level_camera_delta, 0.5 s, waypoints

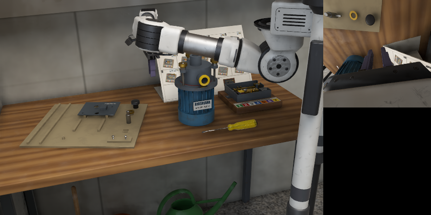R -63 511 1479, 0 100 1, -21 -1 98, 24. Base. Camera 663, -2 41 91, 100 5 0

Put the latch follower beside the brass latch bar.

R418533378500502501500 B500500500
